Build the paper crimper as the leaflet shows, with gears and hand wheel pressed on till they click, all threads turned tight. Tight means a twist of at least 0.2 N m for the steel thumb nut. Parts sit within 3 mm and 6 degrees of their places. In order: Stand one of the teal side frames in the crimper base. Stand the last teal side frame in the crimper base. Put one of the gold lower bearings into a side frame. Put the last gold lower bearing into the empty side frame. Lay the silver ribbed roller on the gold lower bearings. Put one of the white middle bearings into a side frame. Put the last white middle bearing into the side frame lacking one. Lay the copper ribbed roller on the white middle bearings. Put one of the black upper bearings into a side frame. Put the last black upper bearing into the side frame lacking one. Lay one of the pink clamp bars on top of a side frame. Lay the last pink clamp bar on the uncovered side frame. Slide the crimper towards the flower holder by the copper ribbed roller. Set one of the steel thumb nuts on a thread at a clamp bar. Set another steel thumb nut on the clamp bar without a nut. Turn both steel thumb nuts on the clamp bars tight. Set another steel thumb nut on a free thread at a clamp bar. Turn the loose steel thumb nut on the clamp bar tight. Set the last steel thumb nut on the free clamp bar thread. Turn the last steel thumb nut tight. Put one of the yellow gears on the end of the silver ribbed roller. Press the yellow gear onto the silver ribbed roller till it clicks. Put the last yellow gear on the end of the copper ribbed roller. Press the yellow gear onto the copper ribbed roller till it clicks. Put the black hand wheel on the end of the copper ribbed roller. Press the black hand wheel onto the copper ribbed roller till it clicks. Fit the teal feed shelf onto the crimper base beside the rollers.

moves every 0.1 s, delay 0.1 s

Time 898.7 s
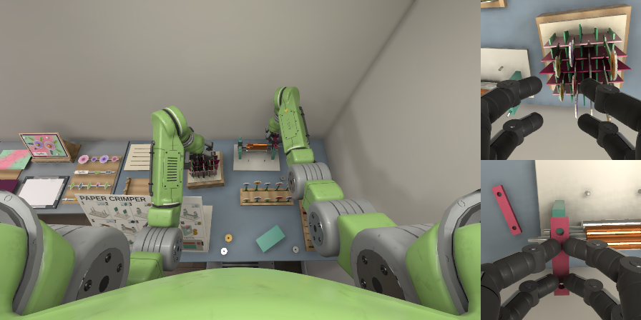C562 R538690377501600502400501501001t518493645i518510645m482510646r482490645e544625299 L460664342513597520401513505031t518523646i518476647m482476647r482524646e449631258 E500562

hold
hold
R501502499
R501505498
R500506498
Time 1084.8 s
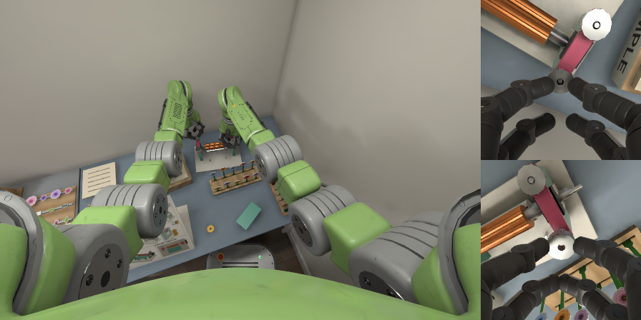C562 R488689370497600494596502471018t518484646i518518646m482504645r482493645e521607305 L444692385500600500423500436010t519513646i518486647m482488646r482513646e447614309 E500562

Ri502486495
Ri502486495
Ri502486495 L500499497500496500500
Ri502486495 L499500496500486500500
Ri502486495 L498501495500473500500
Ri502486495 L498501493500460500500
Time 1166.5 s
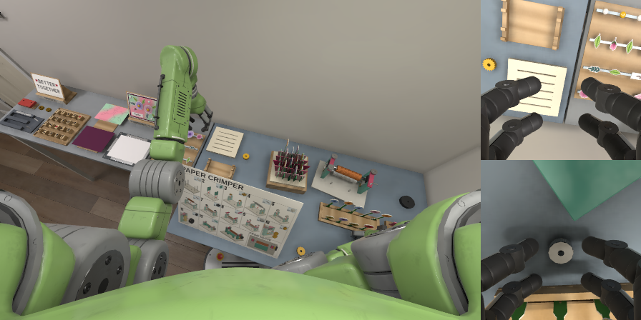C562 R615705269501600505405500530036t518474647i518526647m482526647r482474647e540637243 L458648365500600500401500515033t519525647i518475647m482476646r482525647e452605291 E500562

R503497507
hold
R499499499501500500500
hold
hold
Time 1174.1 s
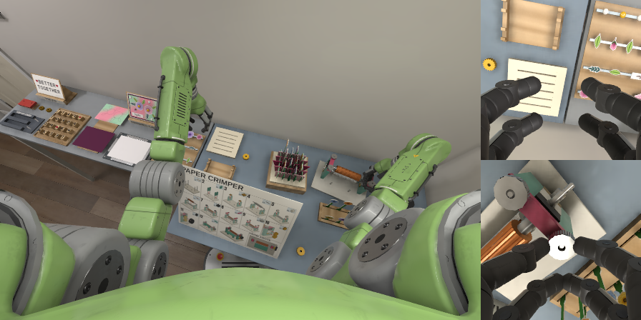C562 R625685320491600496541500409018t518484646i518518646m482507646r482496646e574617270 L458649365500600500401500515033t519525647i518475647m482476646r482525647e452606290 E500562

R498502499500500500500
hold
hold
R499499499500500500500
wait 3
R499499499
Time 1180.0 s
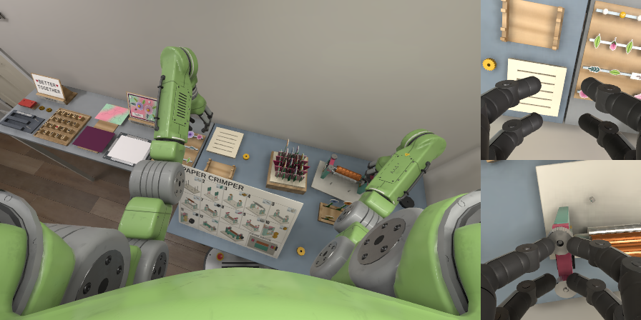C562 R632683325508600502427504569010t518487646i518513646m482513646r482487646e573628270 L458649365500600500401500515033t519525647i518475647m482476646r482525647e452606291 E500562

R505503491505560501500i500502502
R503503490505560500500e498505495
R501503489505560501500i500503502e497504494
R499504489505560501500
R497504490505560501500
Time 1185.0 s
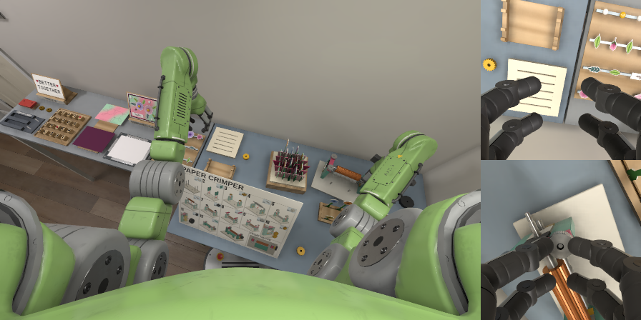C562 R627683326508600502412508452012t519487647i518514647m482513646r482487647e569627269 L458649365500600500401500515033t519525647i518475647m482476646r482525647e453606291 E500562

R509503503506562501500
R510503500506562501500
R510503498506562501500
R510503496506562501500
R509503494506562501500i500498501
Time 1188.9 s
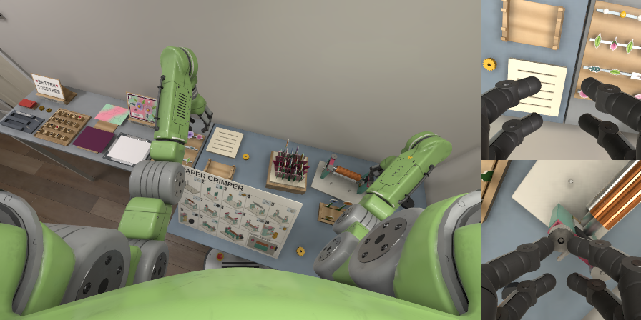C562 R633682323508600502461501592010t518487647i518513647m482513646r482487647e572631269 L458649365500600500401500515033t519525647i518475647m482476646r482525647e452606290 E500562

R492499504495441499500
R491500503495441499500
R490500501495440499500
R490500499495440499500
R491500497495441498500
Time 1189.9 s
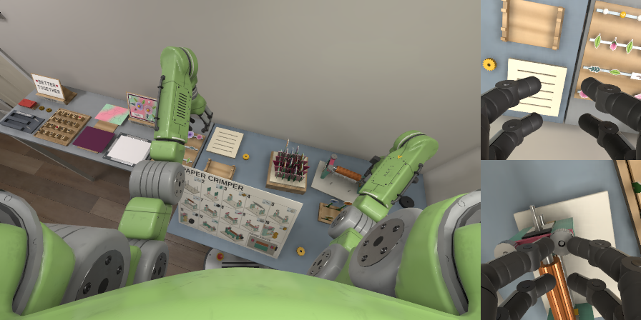C562 R625683323508600502456506410010t518487647i518513647m482513646r482487647e566627265 L458649365500600500401500515033t519525647i518475647m482476646r482525647e452606290 E500562

R499499490495440499500
R501499490495441499500
R502499491495441499500
R504499492495440499500
R505499492495442499500
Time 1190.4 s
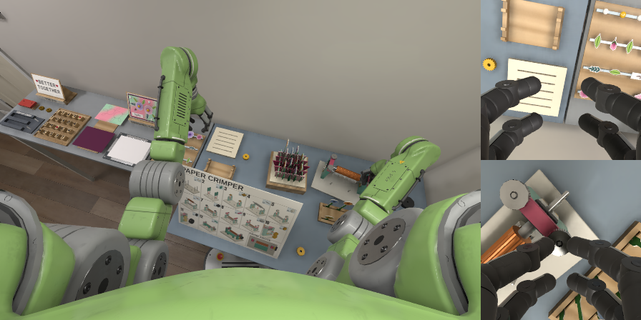C562 R625683319508600502549498413010t518487647i518513647m482513646r482487647e565625263 L458649365500600500401500515033t519525647i518475647m482476646r482525647e452606290 E500562

R506500494496452499500
R504502497498466499500
R500503499500493500500e500495500 Le500501501
R496504500502519500500t500499500
R494504502503541501500
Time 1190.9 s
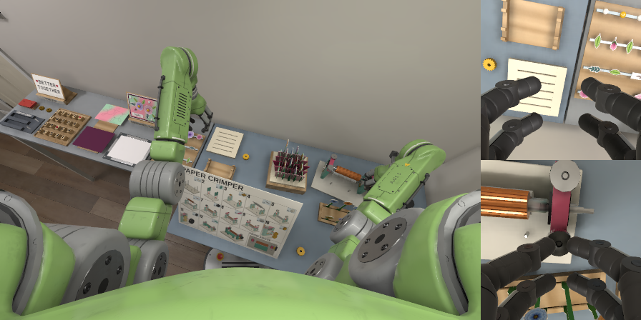C562 R627684317508600502592493460009t518488647i518513647m482513646r482487647e566623263 L458649365500600500401500515033t519525647i518475647m482476646r482525647e452607290 E500562

R493504505504554501500t500498500
R494503507504560501500
R496503508505561501500t500497501
R498502508505561502500
R498502508505561502500t501497501
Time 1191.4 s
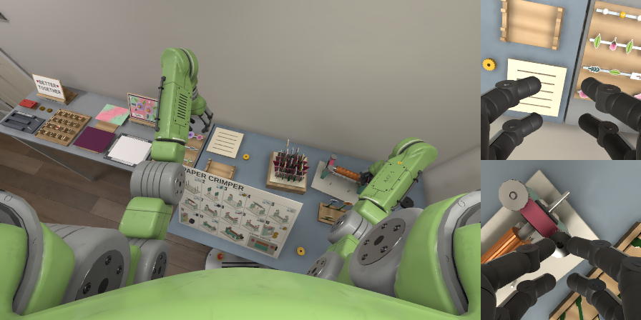C562 R625684321509600502519501402010t518488646i518514646m482513646r482487647e566626264 L458649365500600500401500515033t519525647i518475647m482476646r482525647e452607291 E500562

R500502508505561502500
R502502508506560502500
R504502507506560502500t500501500
R505502506505561501500i500498500
R507502505505561501500i500498501
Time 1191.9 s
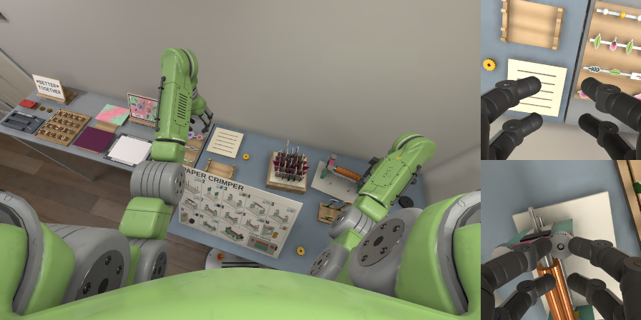C562 R627684325509600502422508438012t519486647i518514646m482513646r482487647e569629268 L458649365500600500401500515033t519525647i518475647m482476646r482525647e452607291 E500562

R508502504506560501500i500498501
R509502501506560501500
R510502498506561502500i500497501
R510502496506561501500
R509502495506561501500
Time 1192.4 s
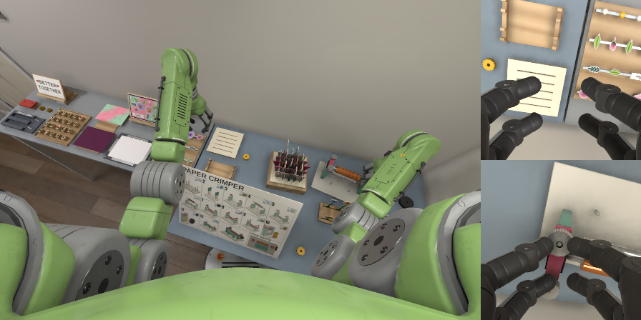C562 R630684326508600502405507531011t519487647i518513647m482513646r482487647e572630270 L458649365500600500401500515033t519525647i518475647m482476646r482525647e453607291 E500562

R508503493505560501500
R506503491505560501500
R504503489505561500500
R502503489505561500500i500499500
R500503489505561501500t499500500
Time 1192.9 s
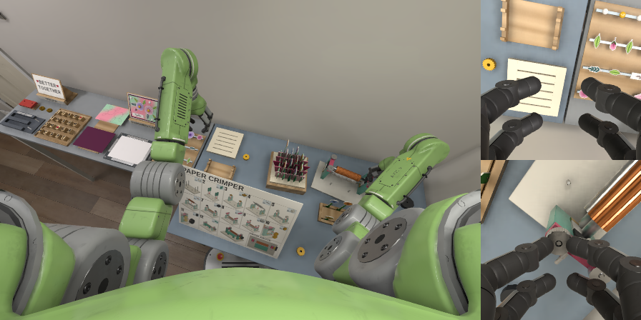C562 R633684322508600502494498600010t519487646i518513647m482513646r482487647e572633268 L458649365500600500401500515033t519525647i518475647m482476646r482525647e452607290 E500562

R497504489505561501500
R495504490505561501500i500499499
R493504492505559501500t500500501
R493502494504550501500
R494500497503536501500t501499501
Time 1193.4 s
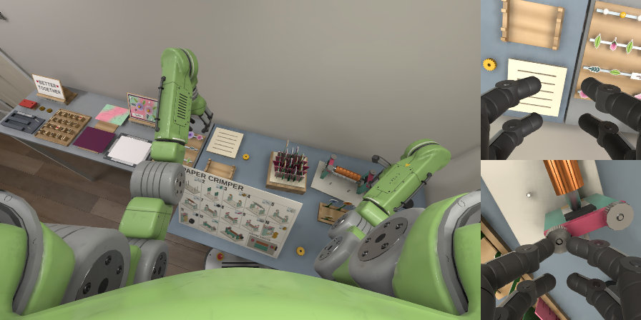C562 R632684318509600503578492562009t517488646i518513647m482513646r482487647e570636266 L458649365500600500401500515033t519525647i518475647m482476646r482525647e452607291 E500562

R498499500500508500500t501499501
R502497501498481499500
R505497503496459499500i500501500
R506497505496446499500
R504497506495440499500
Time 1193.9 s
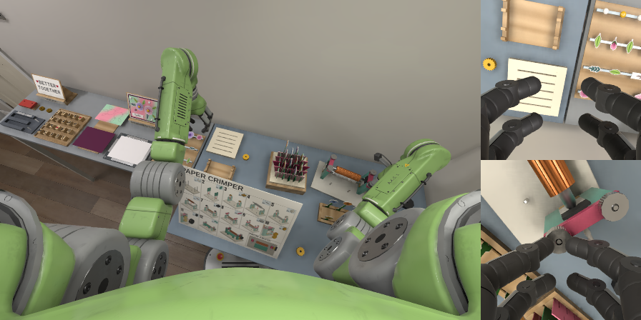C562 R632683318508600502570493571009t518487647i518512646m482513646r482487647e571635266 L458649365500600500401500515033t519525647i518475647m482476646r482525647e452607290 E500562

R502498507495439498500
R500499508495439498500
R499499508495439499500
R497499508495439499500
R495499507495439499500
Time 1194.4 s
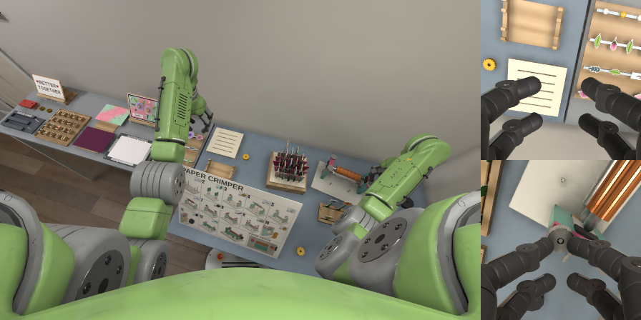C562 R633683322508600502478500598010t518487647i518513646m482513646r482487647e572632269 L458649365500600500401500515033t519525647i518475647m482476646r482525647e452607290 E500562

R493499506495440499500
R491499505495440499500
R490500503495439498500
R490500500495439498500
R490500498495439499500
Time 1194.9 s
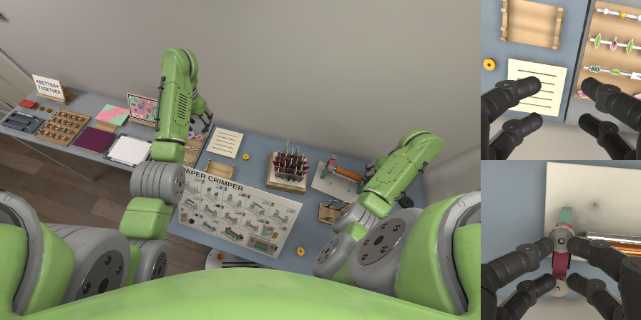C562 R629683326509600502401509512010t518487647i518513646m482513646r482487647e570630269 L458649365500600500401500515033t519525647i518475647m482476646r482525647e452607290 E500562

R490500497495441499500
R492500496496450499500
R495500496497463499500
R497500497498479500500
hold
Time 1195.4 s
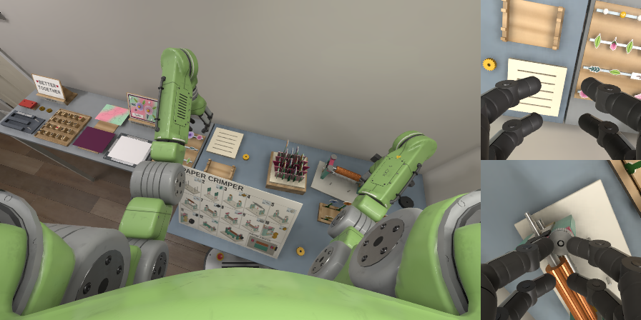C562 R626684325509600502427508432010t518487647i518513646m482513646r482487647e568629267 L458649365500600500401500515033t519525647i518475647m482476646r482525647e452607290 E500562

hold
Re499493499
hold
hold
R498499498500488500500
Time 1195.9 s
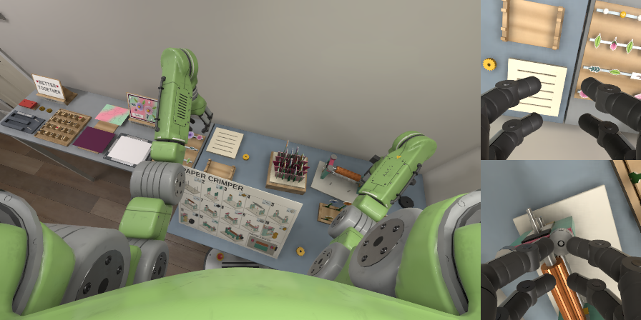C562 R626684324508600502429507430010t518487647i518513646m482513646r482487647e568628267 L458649365500600500401500515033t519525647i518475647m482476646r482525647e452607290 E500562

R497499497499473499500
R497499494497459499500
R497499492496450499500
R497499491495446499500
R499499491495445498500
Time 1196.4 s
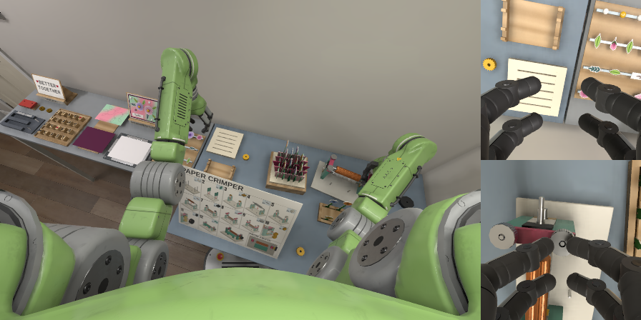C562 R625684322508600502486504401010t518487647i518513646m482513646r482487647e566627265 L458649365500600500401500515033t519525647i518475647m482476646r482525647e452607290 E500562

R501499491495444498500
R503500491496444499500
R504499492496444499500
R505499493495446499500
R505500495496455499500
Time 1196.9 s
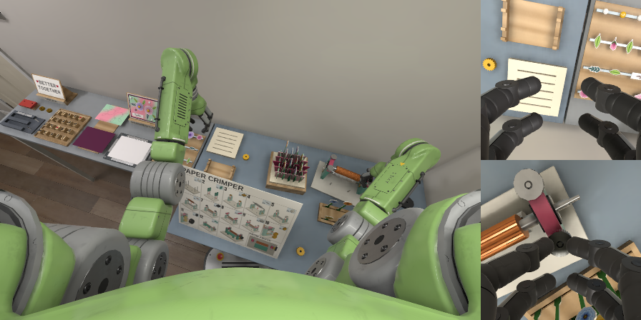C562 R626684319508600503570496429010t518487647i518513646m482513646r482487647e565625263 L458649365500600500401500515033t519525647i518475647m482476646r482525647e452607290 E500562

R504502497497468499500
R500503499500494500500
R496504500502520500500
R494504502503541501500
R493504504504554502500
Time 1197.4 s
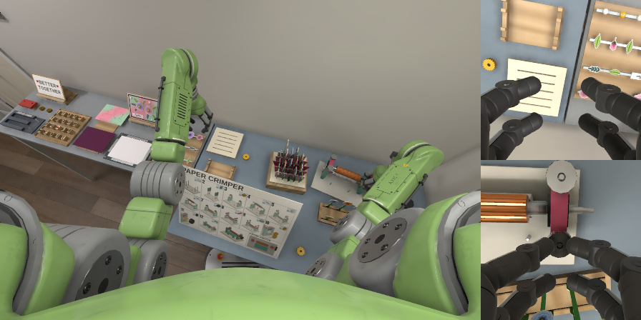C562 R627684318509600503586494449010t518487647i518513646m482513646r482487647e566625263 L458649365500600500401500515033t519525647i518475647m482476646r482525647e452607291 E500562

R494504506505560502500t500499500
R495504507505561502500i500500501
R496503508505561502500
R498503508505561502500
R499503508505561502500
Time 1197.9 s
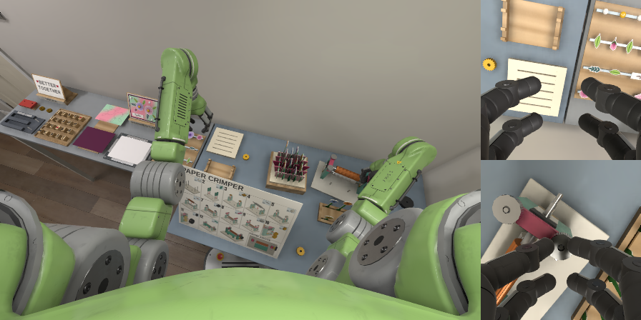C562 R625685322509600502497503400011t518487647i518514646m482513646r482487647e566628265 L458649365500600500401500515033t519525647i518475647m482476646r482525647e452607291 E500562

R501503508505560503500
R503503508506560502500i500499501
R505503507506561502500i500498501
R506503505506561502500
R508503504506560502500
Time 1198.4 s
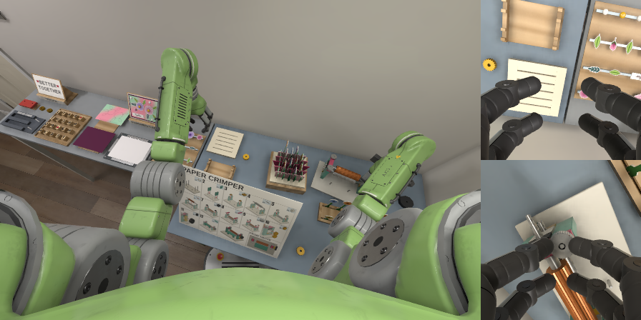C562 R627684326509600502416509447012t518487647i518514647m482513646r482487647e569629269 L458649365500600500401500515033t519525647i518475647m482476646r482525647e452607291 E500562

R509503502506560502500
R510503499506560501500i500497500
R510503495506561501500
R509503493506561501500
R507503492505560501500
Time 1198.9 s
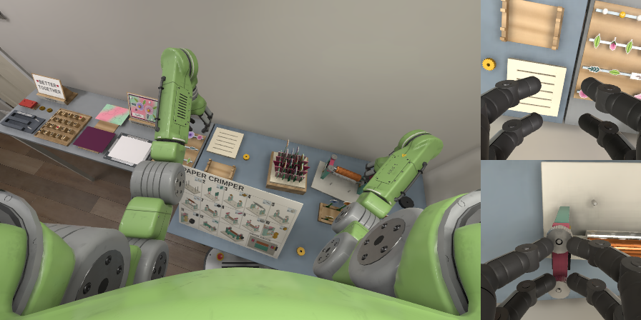C562 R631684326508600502414506551010t518487647i518513646m482513646r482487647e572631270 L458649365500600500401500515033t519525647i518475647m482476646r482525647e452607290 E500562

R506503491505560501500i500499501
R504503489505561501500
R501503489505561501500
R498504489505561501500
R496504490505561501500t501500500
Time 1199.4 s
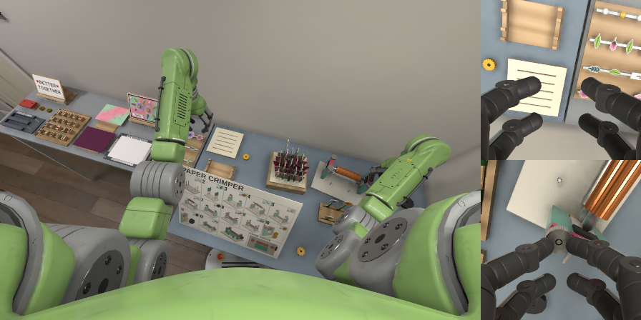C562 R634684321508600503515496599009t518487646i518512647m482513646r482487647e572634268 L458649365500600500401500515033t519525647i518475647m482476646r482525647e452607290 E500562

R494504491505561501500
R493504493504559501500i500501500
R493503495504550501500i500501499
R494501497503536501500t500500501
R498499499501509500500
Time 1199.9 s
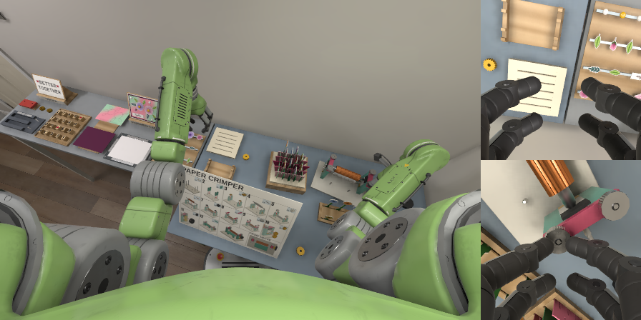C562 R631684318508600503590491542009t518487646i518512647m482513646r482487647e570637266 L458649365500600500401500515033t519525647i518475647m482476646r482525647e452607291 E500562

R502497501498482499500
R504497503496460499500
R505498504496447499500
R504498506496442498500
R503498507495441498500
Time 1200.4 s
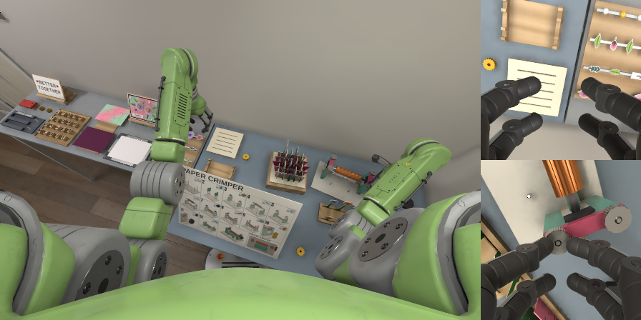C562 R632684319508600502563493577010t518487647i518513646m482513646r482487647e571635266 L458649365500600500401500515033t519525647i518475647m482476646r482525647e452607290 E500562

R501498508495441498500
R499499508495441499500
R497499508495440499500
R495499507495440498500
R493499506495441498500
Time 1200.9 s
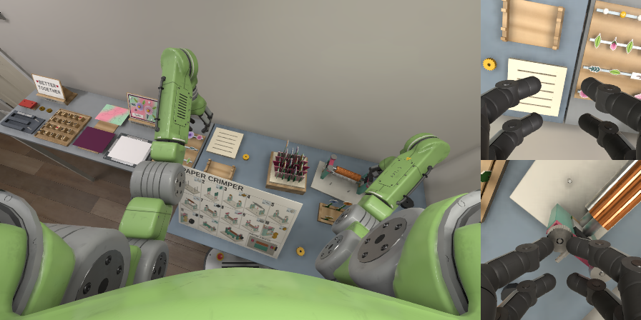C562 R633683323508600502461501592010t518487647i518513646m482513646r482487647e572632269 L458649365500600500401500515033t519525647i518475647m482476646r482525647e452607290 E500562

R492500504495441499500
R491500503495441499500
R491499502495441499500
R490500499495441499500
R490500497495440499500
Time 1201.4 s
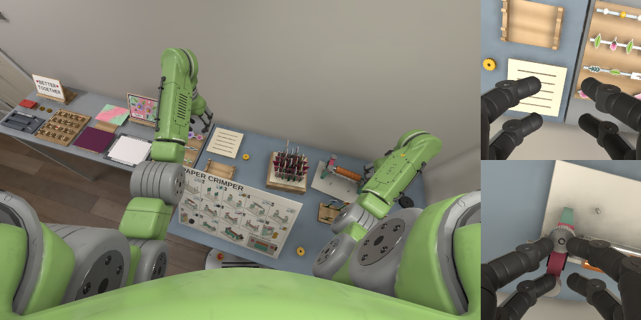C562 R629684326508600502400508498010t518487647i518513646m482513646r482487647e570630269 L458649365500600500401500515033t519525647i518475647m482476646r482525647e452607290 E500562

R491500495495440499500
R492500494496441498500
R493500493496441498500
R494500491495441499500
R497499490495441499500
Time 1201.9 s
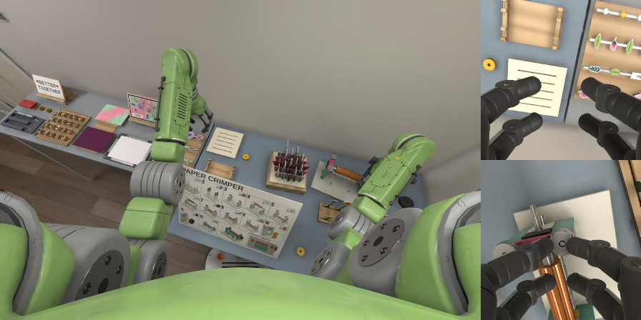C562 R625684324509600503447507416010t518487647i518512646m482513646r482487647e567630266 L458649365500600500401500515033t519525647i518475647m482476646r482525647e452607290 E500562

R499499490495441499500
R501499490495440498500
R503500491495440498500
R504499492495441499500
R505499493495443499500
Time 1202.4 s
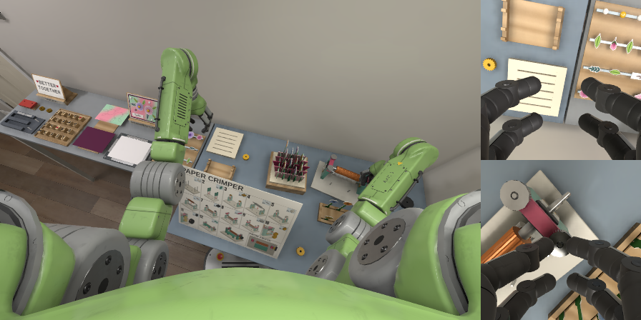C562 R625684319509600502550498413010t518487647i518513646m482513646r482487647e565627263 L458649365500600500401500515033t519525647i518475647m482476646r482525647e452607290 E500562

R505500494496451499500
R504502496497465499500
R500503499499493499500
R496504500502521500500
R494505502504543501500
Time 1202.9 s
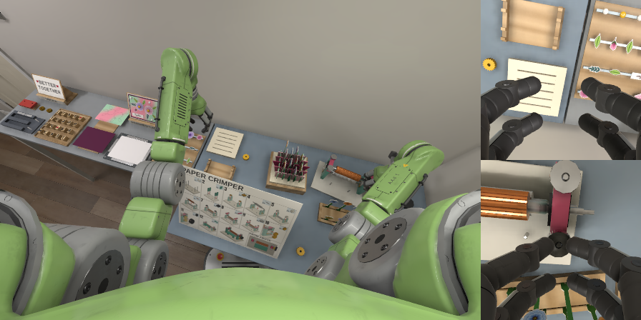C562 R628684318509600502593493465009t518487647i518513646m482513646r482487647e566625263 L458649365500600500401500515033t519525647i518475647m482476646r482525647e452607290 E500562

R493504505504555502500
R494504507505561502500
R495504508505562502500
R497503508505562502500i500500501
R499503508505563502500t500498500
